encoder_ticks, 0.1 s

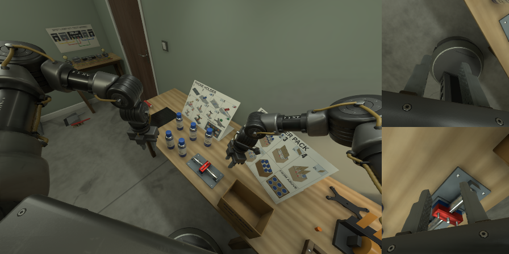R joints 93 12 -125 90 -47 8 60, 517 -94 107, -6 15 -99, -95 -32 0, 40. L joints 109 44 -117 128 -71 3 0, 420 289 243, 0 -1 -100, 14 -99 0, 39. Torso joints 832. Base. Camera 129 19 730, 68 17 -71, 24 -97 0
3105,2187,625,3072,1508,2136,2729,40,3292,2548,721,3510,1239,2082,2049,39,832,0,0,2048

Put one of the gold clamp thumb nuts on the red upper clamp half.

3091,2260,612,3095,1509,2187,2414,40,3295,2549,722,3511,1237,2085,2050,39,829,0,0,2048
